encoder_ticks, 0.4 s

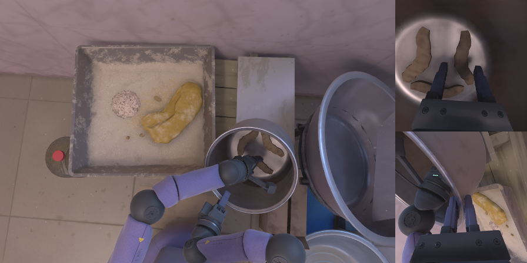R joints 144 11 -114 138 66 -102 59, 405 -61 238, 78 -30 -54, -48 26 -84, 11. L joints 124 -3 -116 66 -66 37 -55, 513 -142 165, 24 -51 -83, -84 32 -44, 42. Torso joints 17. Camera 445 20 1128, 14 3 -99, 20 -98 0
3691,2176,747,3617,2794,887,2718,11,3461,2015,725,2804,1303,2469,1424,42,17

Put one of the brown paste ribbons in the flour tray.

3691,2168,742,3618,2788,877,2725,7,3390,1970,746,2679,1316,2492,1344,56,17
